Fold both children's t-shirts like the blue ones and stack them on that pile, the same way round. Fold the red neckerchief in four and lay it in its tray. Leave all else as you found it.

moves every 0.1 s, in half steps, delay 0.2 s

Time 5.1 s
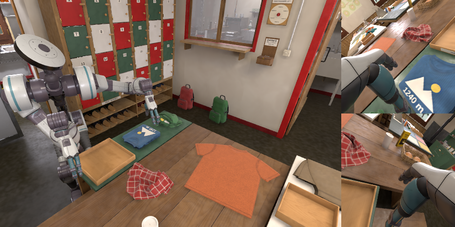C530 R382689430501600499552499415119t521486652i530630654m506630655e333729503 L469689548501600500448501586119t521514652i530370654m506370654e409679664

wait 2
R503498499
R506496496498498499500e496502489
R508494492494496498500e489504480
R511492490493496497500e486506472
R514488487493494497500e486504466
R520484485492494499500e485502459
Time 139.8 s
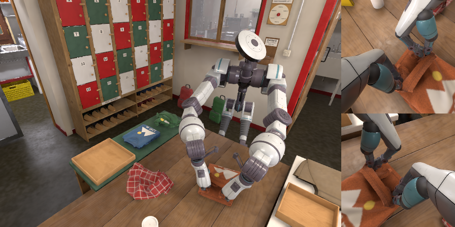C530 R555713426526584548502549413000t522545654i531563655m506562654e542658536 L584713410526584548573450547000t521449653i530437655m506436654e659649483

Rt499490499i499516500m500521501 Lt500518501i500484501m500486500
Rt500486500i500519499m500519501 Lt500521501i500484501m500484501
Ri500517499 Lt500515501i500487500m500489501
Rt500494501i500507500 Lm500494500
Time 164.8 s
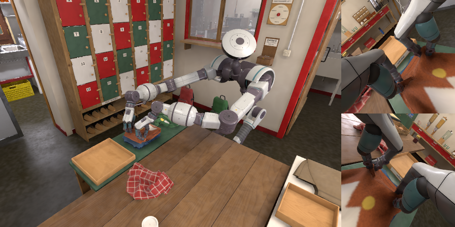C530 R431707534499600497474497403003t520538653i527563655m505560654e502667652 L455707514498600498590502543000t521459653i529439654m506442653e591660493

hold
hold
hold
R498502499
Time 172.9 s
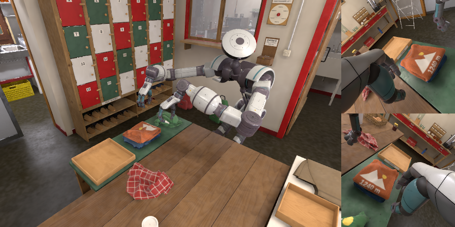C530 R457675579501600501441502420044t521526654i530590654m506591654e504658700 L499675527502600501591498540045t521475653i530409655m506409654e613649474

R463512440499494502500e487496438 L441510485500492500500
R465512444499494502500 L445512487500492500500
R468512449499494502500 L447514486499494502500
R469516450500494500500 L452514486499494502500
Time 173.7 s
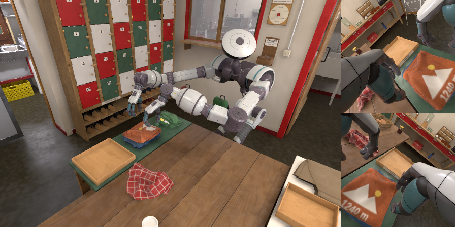C530 R442679554503600502448503414044t521526654i530590654m506591654e499658672 L475679520503600502587497549045t521475653i530409655m506409654e598650485

R479518467500494500500 L466516492500494500500
R481518468500494500500 L469518491500492500500
R483520473502496501500 L473520493500492500500
R486520477502494501500 L476520494500494500500
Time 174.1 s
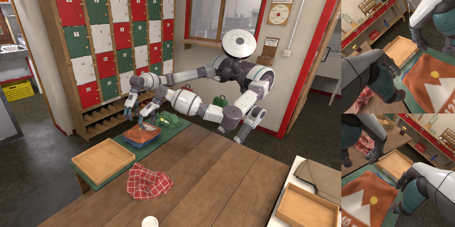C530 R436683545503600503453504412044t521526654i530590654m506591654e499658662 L465683518503600503584496554045t521475653i530409655m506409654e592649489

R487520479500494500500 L480520496499494502500
R490522483500494500500 L485520496499492502500
R493522486500494500500 L488522497500492500500
R496522489500494500500 L490524498500494500500
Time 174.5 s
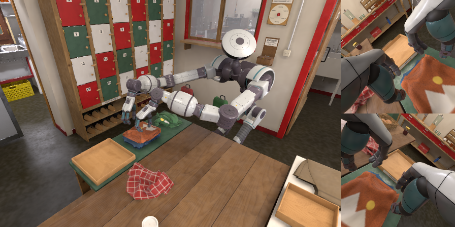C530 R433688539504600504457505410044t521526654i530590654m506591654e499658655 L460687517504600503581495558045t521475653i530409655m506409654e588650493

R496522494500496500500 L494524499500494500500
R496526498500496500500 L496526498
R498532499 L498530499500498500500
R500538500e503512503 L500536500e502512501
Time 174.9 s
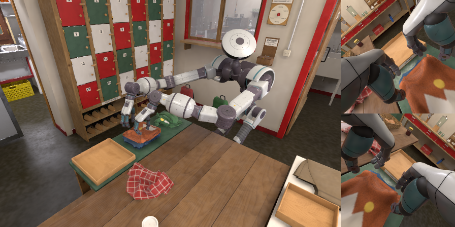C530 R432692537504600504460505408044t521526654i530590654m506591654e500659651 L458692516504600504578495562045t521475653i530409655m506409654e586653496

R501538498 L502538501
R500534500 L502536501
R502524501 L500526500
R500514500 L500514500
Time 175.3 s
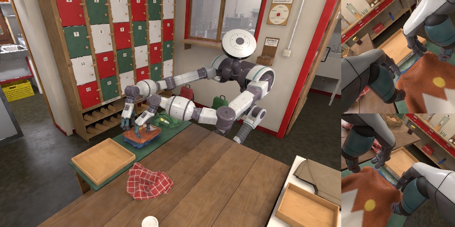C530 R432700537504600504462506408044t521526654i530590654m506591654e501662651 L458699516504600504577495563045t521475653i530409655m506409654e587655496

L500504500
hold
hold
hold
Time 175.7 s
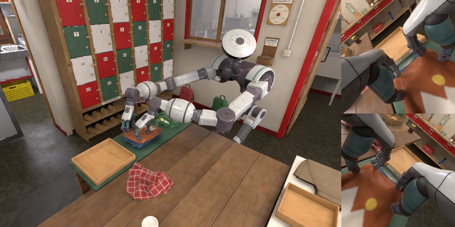C530 R432703537504600504461505408044t521526654i530590654m506591654e501664651 L458703516504600504577495563045t521475653i530409655m506409654e587657496

R500502500 L500502500
R500510500 L500510500
R500520500 L500520500
R500526500 L500526500
R499526502 L500526500
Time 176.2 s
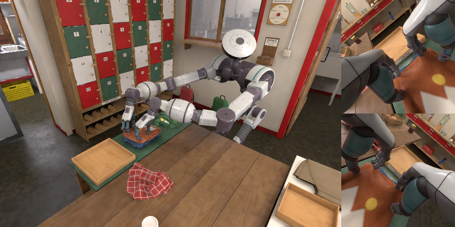C530 R432704537504600504461505408044t521526654i530590654m506591654e501664652 L458704516504600504577495563045t521475653i530409655m506409654e587658497

R499518502 L500518500
R500508500 L500508500
L500502500
L500504500
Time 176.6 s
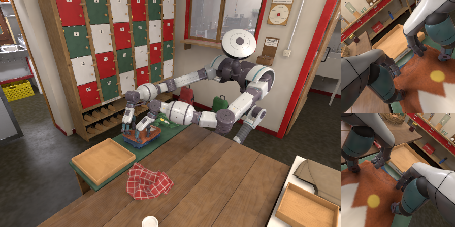C530 R432709537504600504461505408044t521526654i530590654m506591654e502666652 L458709516504600504577495563045t521475653i530409655m506409654e588660497

Rt500499499
L500504500
R500504500 Lt500499500
hold
L500504500
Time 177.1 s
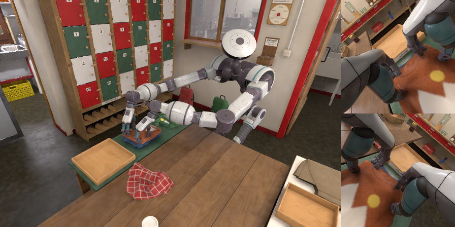C530 R432709537504600504461505408045t521525653i530590654m506591654e502666652 L458709516504600504577495563045t521475653i530409655m506409654e588661497

Rt500502500i500499500m500499500
Rt500505500i500497500m500498500
R500504500t501509499i500494499m500497499
Lt500500501
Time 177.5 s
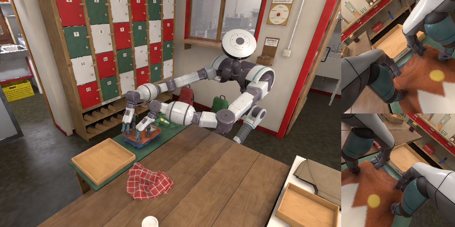C530 R432709537504600504461505408045t521525653i530590654m506591654e502666652 L458709516503600504577495563045t521474653i530409655m506409654e588661497

Rt500503500i500497500m500498500
Rt500499500
Rt499498501 Lt500501500
hold
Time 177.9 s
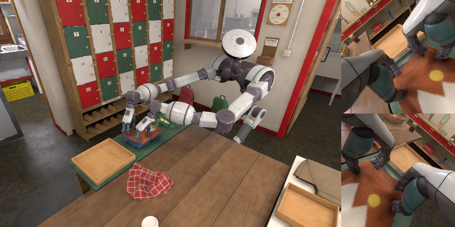C530 R432709537504600504461505408034t522533652i530586654m506588653e502667652 L458709516503600504577495563045t521474654i530409655m506409654e588661497

R498502499t500495501i500503500m500503500 L499504497t500505499i500496499m501496500
R497502497t500489501i500510501m500510501 L495504496t500510499i499492499m501491500
R495502496t500484500i500514500m500514500 L495502496t500514499i499487499m501487500
R493502495t500486500i500514500 L495502496t500514500i499487500m500492500
R493502495t500489500i500510500 L495502496t500511500i500491500
R496500494t499492500i500508500m500504500 L495502496i501500501m499500500
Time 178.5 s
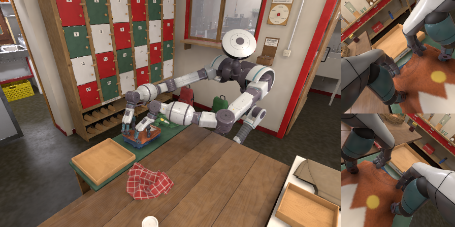C530 R431709536504600504461505408052t522522653i530594655m506596655e502666651 L458710516504600504577495563060t521482653i529402654m506401655e587661498

R496500494 L495500496t500503500i501504501
R495500496i500502500m500501501 L495502496t500494500i500504501m500501500
R496502498i500498500 L497502497t500485500i500506500m500503500
Rt500506500m500499500 Lt501477499i500510499m500506499
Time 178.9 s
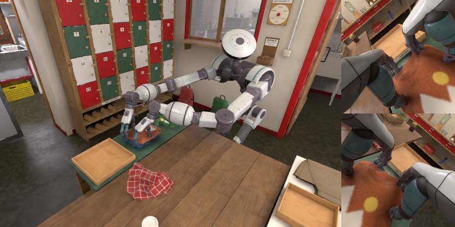C530 R430709535504600504461505408072t521511653i530605655m506602654e502666649 L457710515504600504577495563074t522492653i530396655m506398654e587661498

R500504500t501514499i500493500m500496499 L500502500t501477498i500511499m500506499
Rt501521498i500489499m500494498 Lt501486498m500506499
Rt501518498i500489499m500494499 Lt500494499i500504500m500506500
Rt500510499m500494500 Lt499500500
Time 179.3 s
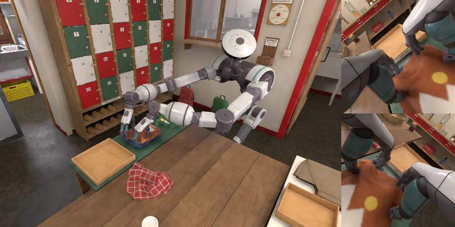C530 R430709535504600504461505408066t521516653i530602655m506601654e502666648 L456710514504600504577495563049t522473653i530406654m506403654e587661498

Rt500502500m500495500 Lt499502501
Rm500496501 Lm500502500
Rt500497501i500500501 Lt500502501i500500501
R500498500m500498501 L498500499
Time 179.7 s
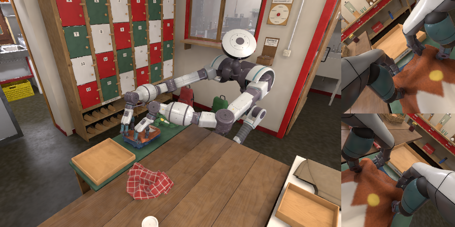C530 R430710535504600504461505408041t522531652i530592654m506594654e502666648 L456710514504600504577495563040t522470652i530410654m506409654e587661498

R500494500 L500494500
R500484500m500498500 L500484500m500502501
R500474500 L500476500
R501466498 L500466500
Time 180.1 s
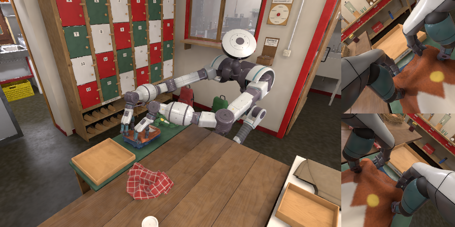C530 R430709535504600504461505408043t522529653i530592655m506591655e502666648 L456710514504600504577495563041t522471653i530410655m506410654e587661498

R500462500 L500462500i500501499
R500462500t499495501i500501500m500503500 L500462500t499502500m500499500
R500464500t499491501i500504500m500507500 L500466500t499505500i500497500m500495500
R500476500t500488500i500508500m500510500 L500476500t500509500i500493500m500492500
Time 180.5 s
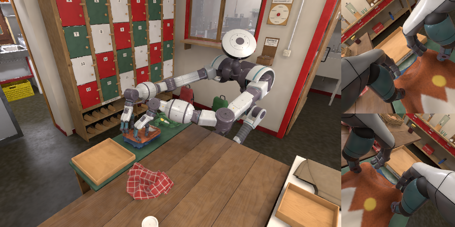C530 R430703535504600504462505408042t522528653i530592655m506590654e502663648 L456703514503600504577495563040t522472653i530410655m506412655e586658498

Rt500490500i500508500m500509500 Lt500511500i500490500m500490500
Ri500506500 Lt500510500i500491500m500491500
hold
R500500500
